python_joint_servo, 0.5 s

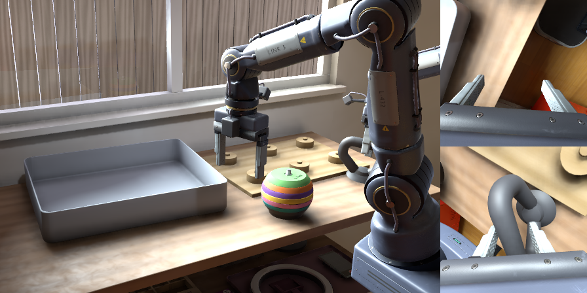R joints 22 46 40 88 -25 70 -9, 470 -122 91, -24 36 -90, 50 -75 -43, 52. L joints 31 -3 5 108 -19 67 -89, 317 404 196, 0 0 -100, -94 -34 0, 96. Torso joints 467. Base. Camera -602 972 629, 82 -46 -34, -49 -87 2
right.servo_j([0.390, 0.802, 0.692, 1.533, -0.432, 1.226, -0.150])
right.gripper.move(0.052)
left.servo_j([0.534, -0.059, 0.085, 1.885, -0.332, 1.177, -1.561])
left.gripper.move(0.096)
torso.move(0.467)
base.move(0.000, 0.000, 0.000)

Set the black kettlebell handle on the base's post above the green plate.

right.servo_j([0.025, 0.666, 0.452, 1.745, -0.871, 1.085, 0.290])
